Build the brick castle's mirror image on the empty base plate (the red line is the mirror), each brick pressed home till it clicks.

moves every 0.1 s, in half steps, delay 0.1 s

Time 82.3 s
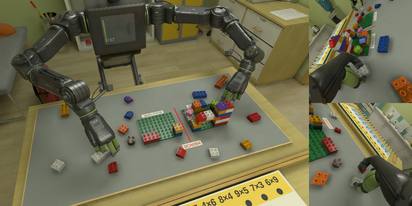C546 R460647344501600500568500427048t515515625i524578625m506578625r490541565l478539559e382605406 L589656417498600500564501577026t515472623i523431624m506431624r490460564l479461557e584595502

R477502493500492502500 L498484500r500500497l501500498
L498468502r500500497l500500498
R498498502 L496452501l500500498
R498498502 L485440494500504500500t504463483r500499497l500500498
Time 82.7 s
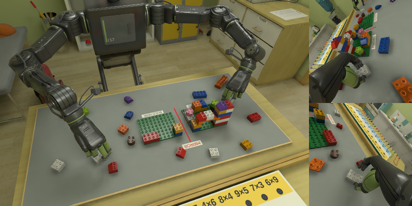C546 R454648341500600501573500432048t515515625i524578625m506578625r490540566l479539559e380606407 L589653417498600500564501577025t515472623i523431625m506432625r490460561l479461555e584594502

L468436486500508500500e494470487
L443442474500514498500r500499498l500499498e491472475
L420450465500518500500e489478464
L403462457500522500500
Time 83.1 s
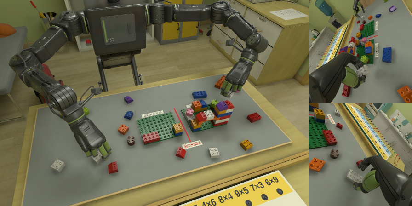C546 R454648341500600501573501432048t515515625i524578625m506578625r490540566l479539559e380606407 L582640414499600500569501573025t515472623i523431625m506432625r490459558l479461552e583589500

L395470452500524500500r499499499l500499499
L391482451500526500500
L390490451500526500500e469490429
L390500451498526500500r500498499l500499500e463490427
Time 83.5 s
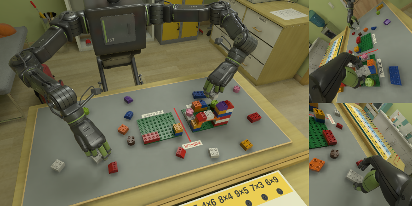C546 R454648341500600501573501432048t515515625i524578625m506578625r490540566l479539559e380606407 L561634403499600501581500559025t515472623i523431625m506432625r490458557l478459551e579586488

L393510452498526500500e458498424
L397522454500524500500e454510423
L403530457500522500500e451518427
L418540463498520500500e454522437
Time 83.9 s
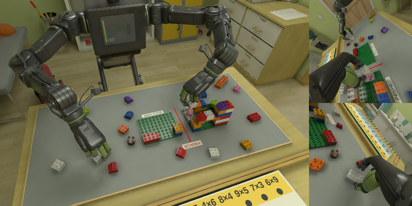C546 R454648341500600501573501432048t515515625i524578625m506578625r490540566l479539559e380606407 L540635393500600501590500544025t515472623i523431625m506432625r490457556l478458551e570585471

L437548471498516500500e460524452
L460548485498510500500
L480544495
L494530499
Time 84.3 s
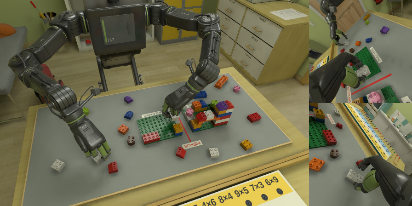C546 R454648341500600501573501432048t515515625i524578625m506578625r490540566l479539559e380606407 L523647385500600500595499530025t515472623i523431625m506432625r490457556l478458551e561590461

L500514502
L500504502
hold
hold
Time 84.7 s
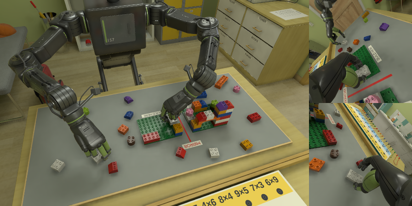C546 R454648341500600501573500432048t515515625i524578625m506578625r490540566l479539559e380606407 L522651384500600500595500530025t515472623i523431625m506432625r490457556l478458551e561593460

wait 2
L502498502
R501498504 L503498504
hold
R502498502
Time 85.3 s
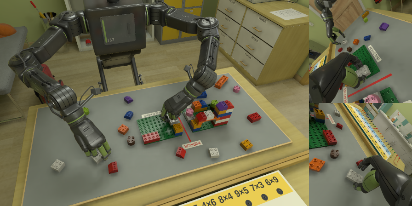C546 R454648341500600501573500432048t515515625i524578625m506578625r490540566l479539559e380606407 L523651385500600500595500531025t515472623i523431625m506432625r490457556l478458551e561593460

hold
hold
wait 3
L502500500502504502500t503463483i499519494m499519491
L504502501501506504500
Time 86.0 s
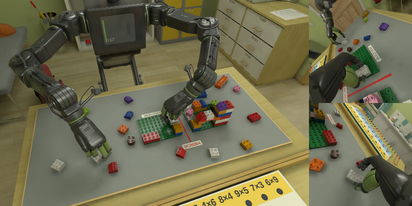C546 R454648341500600501573500432048t515515625i524578625m506578625r490540566l479539559e380606407 L523651385500600500595500531025t515472623i523431625m506432625r490457556l478458551e561593460

L504504503501506504500
L502504502
L500504502
L498504502
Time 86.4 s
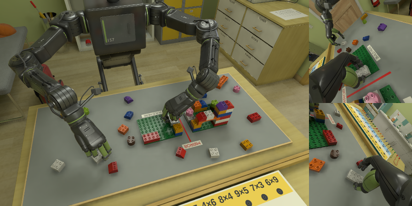C546 R454648341500600501573501432048t515515625i524578625m506578625r490540566l479539559e380606407 L524652384498600501596502527025t514472623i524432625m506432625r490457556l478458551e560595459

L498502502
L496502501
R500498502
L497502506
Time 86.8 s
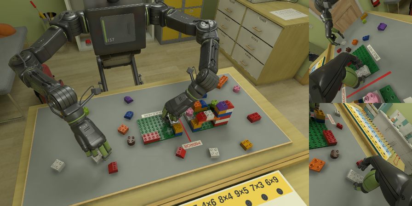C546 R454648341500600500573500432048t515515625i524578625m506578625r490540566l479539559e380606407 L523653384498600501596502527025t514472623i524432625m505432624r490457556l478458551e560595459

L501502508
L505502505
L506504501
L502504498
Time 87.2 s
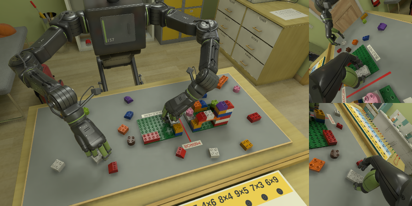C546 R454648341500600501573501432048t515515625i524578625m506578625r490540566l479539559e380606407 L523653384498600501596502527025t514472623i524432625m505432624r490457556l478458551e560595459

L500504498
L498508502
L497512506
L499516506
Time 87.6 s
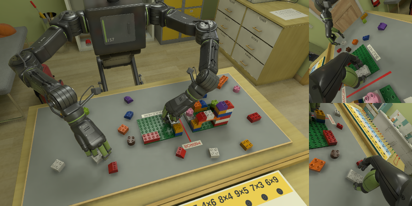C546 R454648342500600500573500432048t515515625i524578625m506578625r490540566l479539559e380606407 L524653384498600501596502527025t515472623i524432625m505432624r490457556l478458551e560595459

L499520506
L499524508
L497528508
L497528508t505463483i497519494m500517493
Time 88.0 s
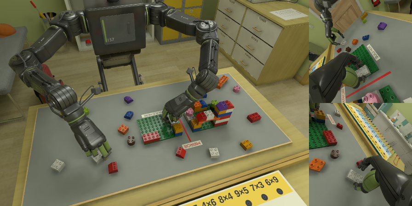C546 R454648342500600500573500432048t515515625i524578625m506578625r490540566l479539559e380606407 L524654384497600500596503527025t515472623i524432625m505432624r490457556l478458551e560596459

L497532510
L500498502500500500500
L500498502502502500500
hold
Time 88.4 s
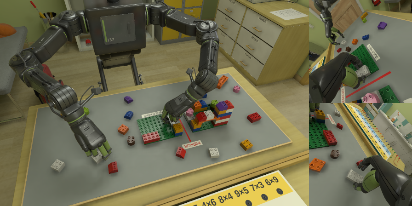C546 R454648342500600500573500432048t515515625i524578625m506578625r490540566l479539559e380606407 L523654384497600499596503528025t514472623i523432624m506432624r490457556l478458551e561596459

L499500504
hold
hold
R497504504 L499500504502500500500t503475491i499513497m500512496
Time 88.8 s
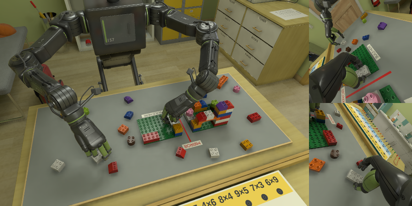C546 R454648341500600501573501432048t515515625i524578625m506578625r490540566l479539559e380606407 L523654384497600500596503527025t515472623i523432625m506432624r490457556l478458551e560596459

R493512505498498500500t500501500 Lt501494498i500503499m500503499
R493518505t500506499i500497500m500497499 L499498506t500502500i500499500m500499500
R497520504498500502500t500503500m500497500 L499494506t500501500
R500520502498500502500t501510498i500495499m500495499r500500499 L499478504t500501500i500498500m500498500
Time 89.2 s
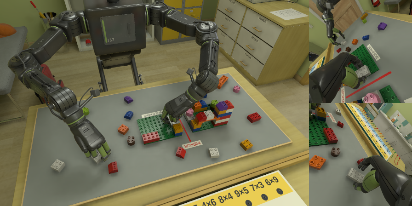C546 R453651342500600500574500433045t515517624i524577625m506577625r490540566l479539559e378607407 L523654384497600501596503527028t515474623i523431625m506431625r490457556l478458551e560596459

R500516502t500502500i500497500m500497500r500500501 L501458504t500503500i500496500m500496500
R500510502t500508499i500495500m500496500r500500499 L508444513500494500500t500512500i500489500m500489500r500502503l501502502
R500504502t499501501i500497501m500497501r500500501 L516438528500488498500t500510500i500492500m500493500r500501503l501503503e528460534
Rt500509501i500489501m500489501 L530436550500478498500t500506500i500496500r500502506l501502505e547454559
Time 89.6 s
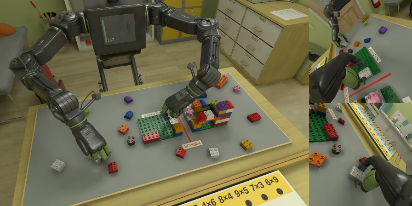C546 R453655342499600499574500433034t515523624i524572625m506573625r490540566l479539559e378609408 L524646386497600501596502529038t515479624i523425625m506425625r490457556l478459551e562593461

Rt500502500i500496500m500496500 L539436572500468500500t500501501r500501503e561456587
Rt501515496i499493498m500494497r500500498l500500499 L549438589498460500500m500500501l500500503e566460612
Rt503531487i498487494m500488493r500500497l500500497 L553438600500456498500r500500502
Rt505539482i498482493m499484492r500500497 L555440602500454500500l500500502
